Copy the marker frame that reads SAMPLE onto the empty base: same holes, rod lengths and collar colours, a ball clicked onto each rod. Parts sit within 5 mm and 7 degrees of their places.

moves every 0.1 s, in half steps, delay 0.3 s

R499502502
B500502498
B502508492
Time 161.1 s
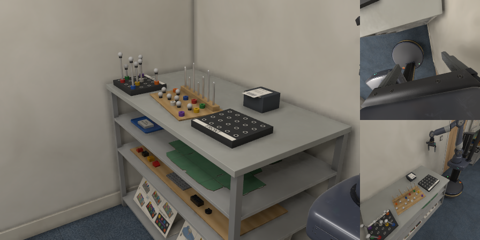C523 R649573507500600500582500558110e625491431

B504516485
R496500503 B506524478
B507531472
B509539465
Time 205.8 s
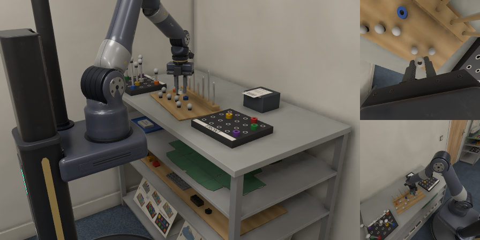C523 R500618602500600500595500470025e464503551

R563502416498530499500
R563502416500530500500
R563502417500528500500
R565502417498528499500
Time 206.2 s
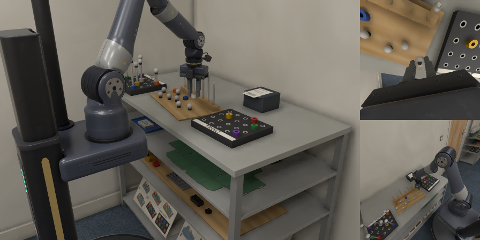C523 R514618585500600500586500449025e470501543

R565506417498530499500
R563508417498530499500
R563514420501530498500
R559524425501526498500
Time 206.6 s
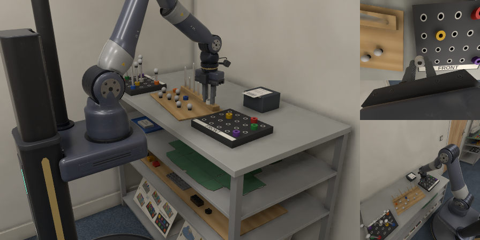C523 R528618567500600500573500431025e476501535

R542532445498518499500
R524534467498512499500
R509522487
hold
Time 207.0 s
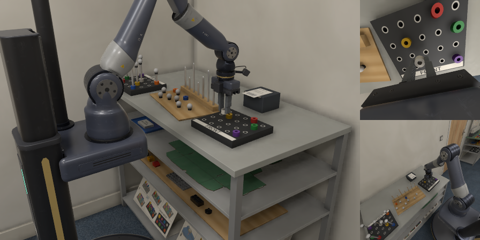C523 R542623550500600500557500418025e484504529

hold
hold
hold
hold
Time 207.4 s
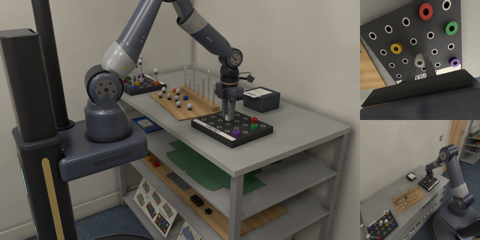C523 R544627548500600500554500416025e489507528

hold
R497500501
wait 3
R500510500
R501520498
R501524498
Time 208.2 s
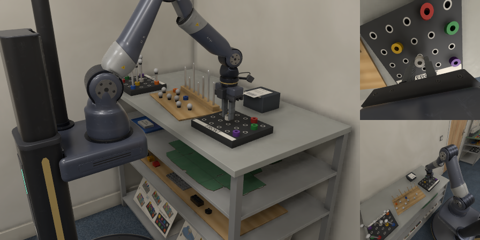C523 R543627548500600500554500416025e489507528

R498520499
R498512499
hold
hold
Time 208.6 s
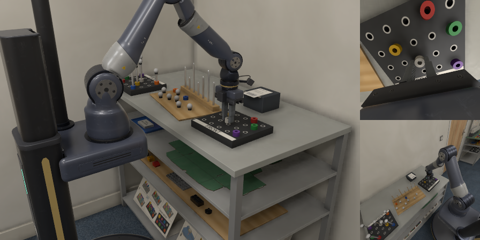C523 R544631548500600500554500416025e491509529

R498500499500500500510
hold
hold
hold
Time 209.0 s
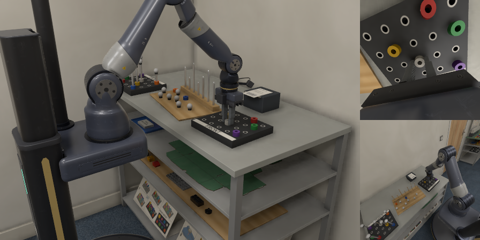C523 R544632548500600500554500416025e492509529

hold
hold
R498474499
R491450504
R466446523500498500500
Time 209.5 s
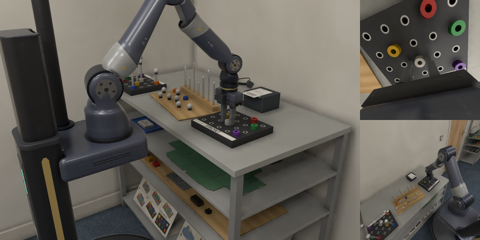C523 R543632548500600500554500416035e492509529

R440458543500496500500
R435474566500496500500
R437490583500494500500
R444500595500494500500
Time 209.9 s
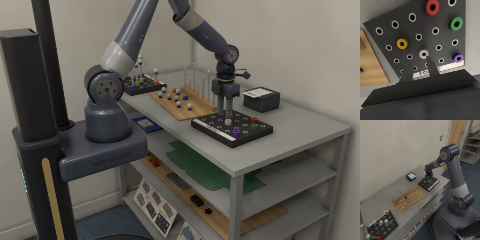C523 R539623552500600500555500416035e486505529

R453498600502494501500
R462498600502494501500
R463500602500494500500
R462500604500494500500
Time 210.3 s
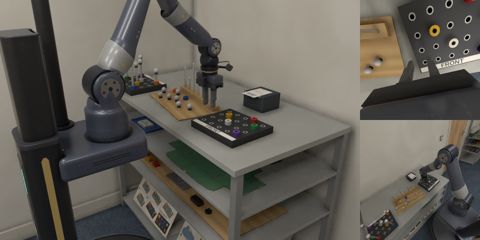C523 R526621570501600499558499419035e477502535

R463498602502494501500
R466498602502494501500
R466498602502494501500
R466500602502496501500
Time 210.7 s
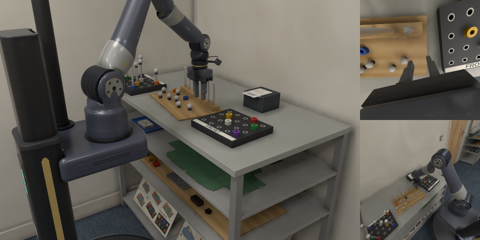C523 R518621593500600499562499421035e474505546

R465502603502496501500
R466510602502494501500
R467518595500494500500
R476528569501496498500
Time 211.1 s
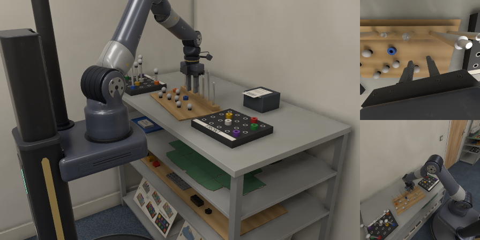C523 R510621615500600499565499424035e472511558

R483534541503498499500
R494522517
R499506502
hold
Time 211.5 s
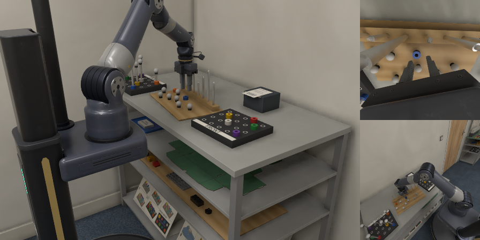C523 R504626634500600499567499426035e470520570

hold
hold
hold
hold
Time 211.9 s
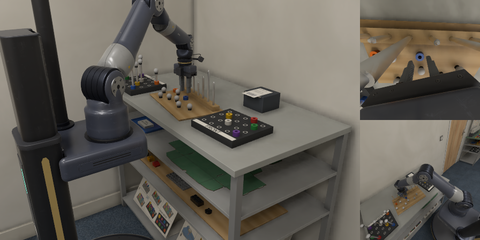C523 R503628635500600500568500426035e471523572

R502498496
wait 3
R497516496
R496532498
R496540498
R499534497
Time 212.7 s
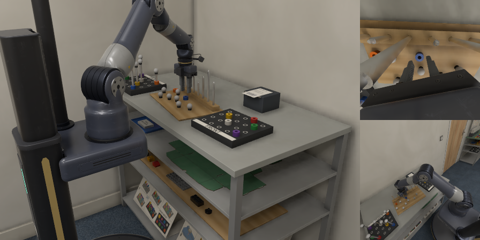C523 R504628635500600500568500426035e471523572

R500520496
hold
hold
R499498497500500500480
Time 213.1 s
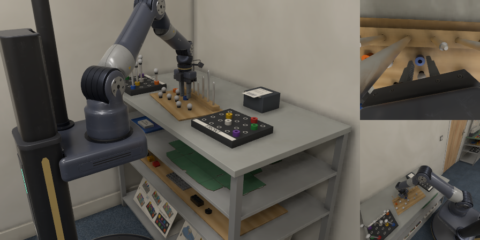C523 R503636635500600500568500426035e472526575

hold
hold
hold
hold
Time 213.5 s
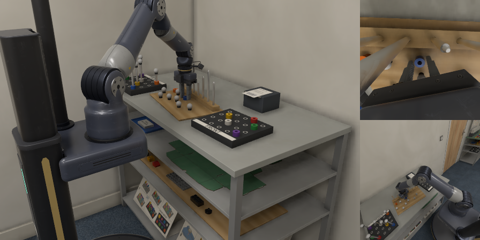C523 R503637635500600500568500426032e472527575

hold
R500476496
R502452487
R508438463500502500500
R514436438500504500500
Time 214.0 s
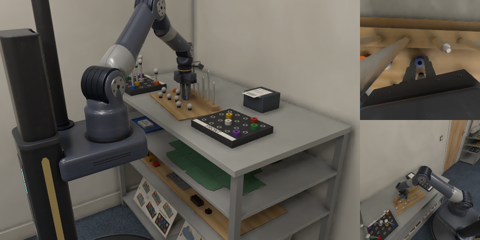C523 R503637635500600500568500426023e472527575

R520452418500504500500
R523472406500506500500
R528486402499506502500
R534490403499506502500
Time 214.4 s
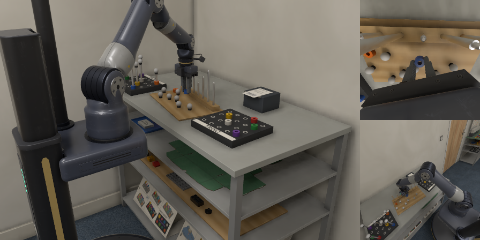C523 R505625628500600500566500425023e471518567

R545494408498508499500
R557494415498508499500
R570494426500506500500
R577494434500506500500
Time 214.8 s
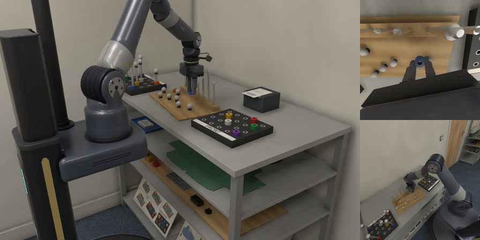C523 R511621607500600500563501423023e472509555

R585494445498508499500
R587498453498506499500
R590506456500506500500
R585516461501506498500
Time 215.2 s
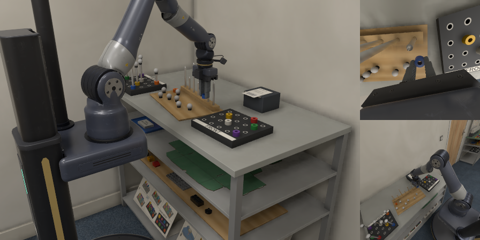C523 R526620591500600500559501419023e478507547

R561528473501504498500
R532532485
R510520494
R502506496
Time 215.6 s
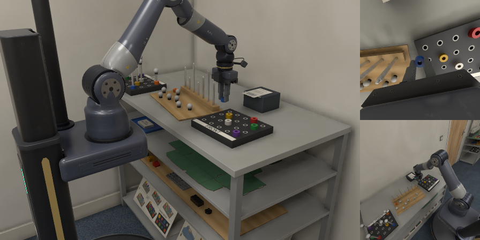C523 R545622582499600500555500417023e489513544

hold
R498498499500502500500
hold
hold
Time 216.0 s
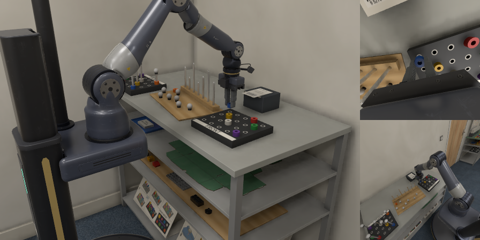C523 R550627580500600500555500416023e493516544

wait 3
R498500499
hold
hold
R498498499
hold
R498504499
R496514498
R496522498
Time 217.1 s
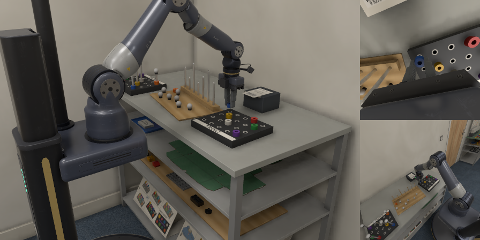C523 R549627580500600500554500416023e493516544

R498522499
R498516499
R498506499
hold
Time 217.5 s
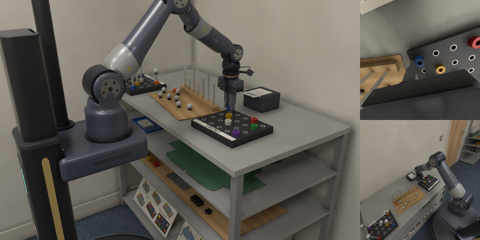C523 R549630580500600500554500416023e494518545

hold
R499498497500500500512
hold
hold
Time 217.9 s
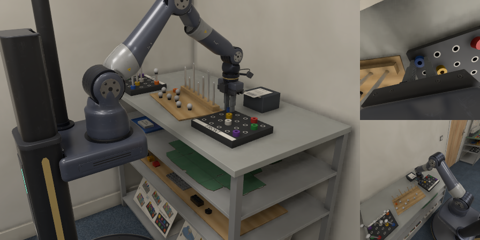C523 R549632580500600500554500416023e495519545

hold
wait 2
R498476499
R494450499
R474430502501500498500
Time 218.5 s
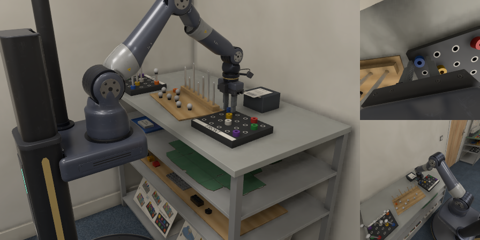C523 R549632580500600500554500416035e495519545

R450426506
R426448514501500498500
R409478523502500496500
R410492544502500496500
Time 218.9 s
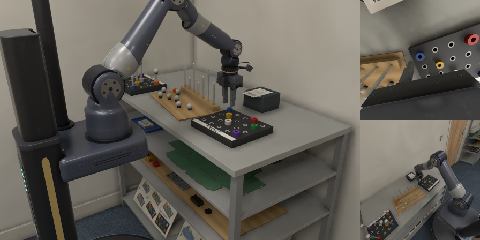C523 R547623580500600500554500416035e490513543

R424496565502500496500
R435498579504500497500
R442498587505500496500
R451498592
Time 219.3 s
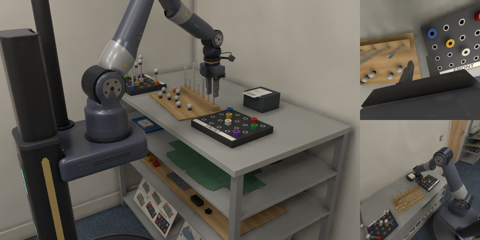C523 R529616586503600501554499416035e477505543

R454498593504500497500
R459498593505500496500
R458498595505498496500
R458498595505498496500
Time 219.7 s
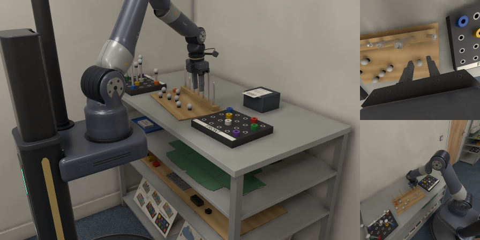C523 R517616605506600503554499416035e471506551

R459498593
R459498593504500497500
R458500595503500495500
R459504593503500495500
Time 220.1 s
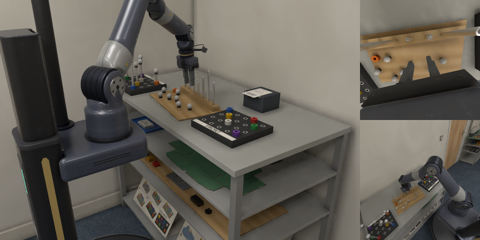C523 R507616626509599505554499416035e467511561

R460512592505500496500
R462526588505500496500
R466540579505500496500
R478546552
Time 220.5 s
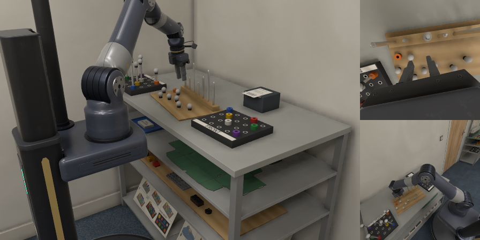C523 R498616647512599506554499416035e463520573

R488542523
R496524507
hold
hold
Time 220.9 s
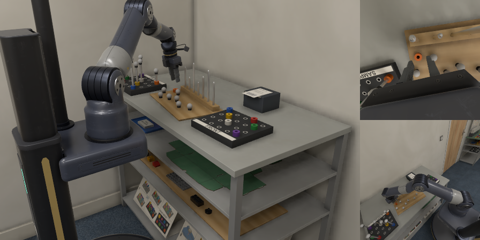C523 R491624664515599508554499416035e460533584

R500500496
R500502496
R500516496
R498532495
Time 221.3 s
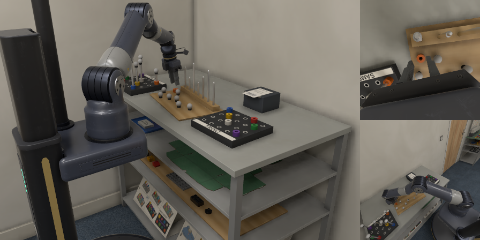C523 R490627665515599509554499416035e460535586

R497540496
R499534497
R499520497
hold
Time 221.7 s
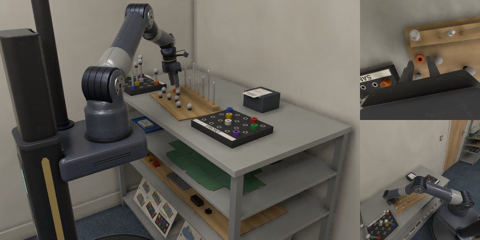C523 R490632665515599509554499416035e460536586

hold
R501496498500500500480
hold
hold
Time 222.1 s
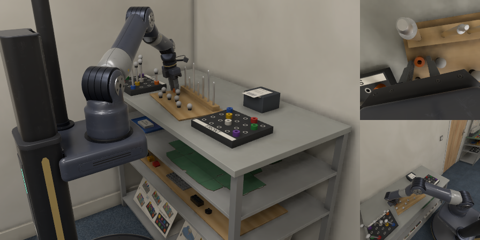C523 R490637665515599509554499416035e461539588

R499498497
hold
hold
hold
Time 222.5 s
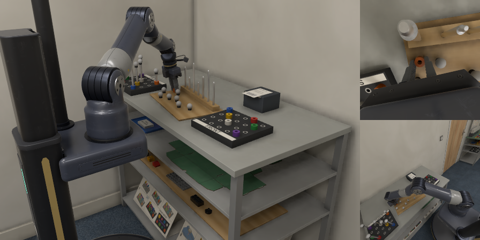C523 R490637665515599509554499416025e461539588

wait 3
R501472494
R504444488
R509424464
R516422438
R523436415
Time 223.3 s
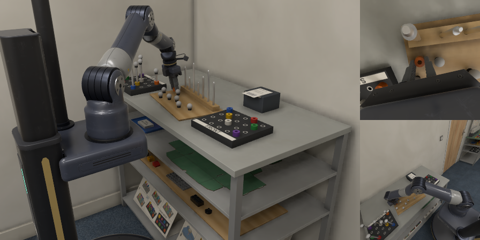C523 R491633664515598509554500416025e461538587

R528460402
R530480394
R531490392
R532496390
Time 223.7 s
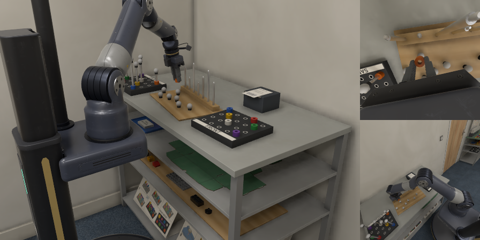C523 R495619650515598509554500416025e461522577

R530500389
R530502389
R532500390
R532500390
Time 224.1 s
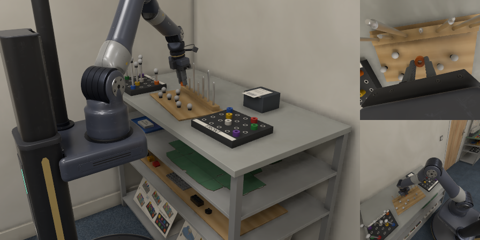C523 R502617627515598509554500416025e463510562

R532502390500500500500
R531502392
R531502392
R531502392
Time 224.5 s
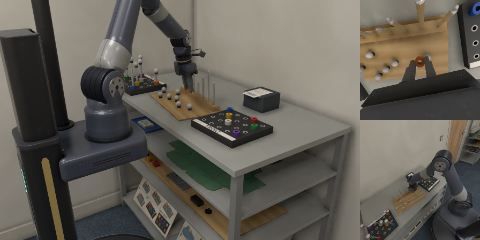C523 R508618604515598509554500416025e464502549

R531504392
R530512394
R530522398
R521532423
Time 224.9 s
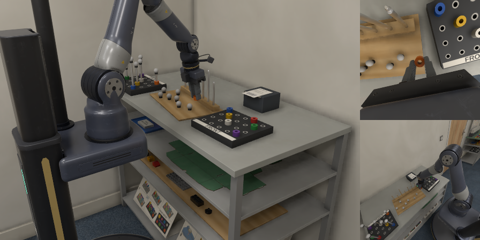C523 R515619580515598510554500416025e466498538

R512536455
R506524480
hold
R498500499
